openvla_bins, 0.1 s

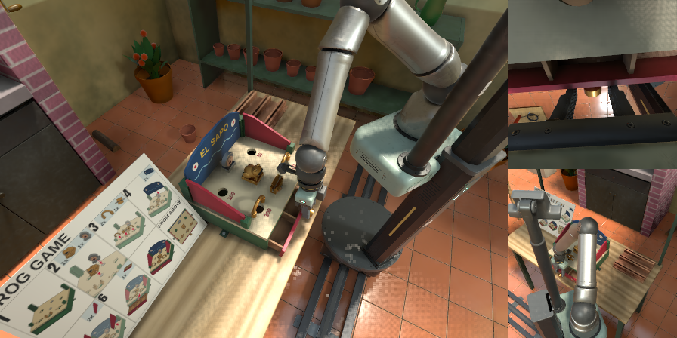R 173 122 816, 14 67 73, 47 -69 55, 44. Base. Camera 752, -1 -63 -78

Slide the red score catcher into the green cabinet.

121 125 130 130 123 131 103 128 128 128
